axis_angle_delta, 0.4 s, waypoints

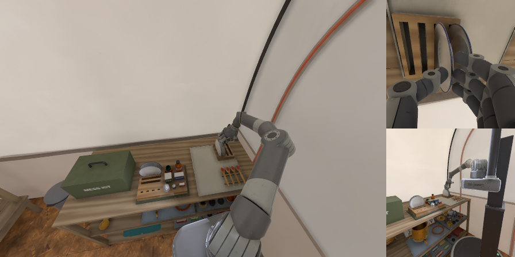R 688 -322 169, 16 26 -95, 6 96 27, 7, tips 0 -16 176, 30 14 178, 0 14 179, -30 14 178. Base. Camera 22 133 959, 74 -21 -64, -27 -96 0

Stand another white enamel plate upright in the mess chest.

position: 0.0 0.1 -0.2; rotation: 0.61 -0.35 0.71 0.7; gripper: 0.0; thumb: 0.0 0.9 -0.2; index: 0.0 -0.5 -0.1; middle: 0.0 -0.7 -0.2; ring: 0.0 -0.7 -0.1
base: 0.0 0.0 0.1
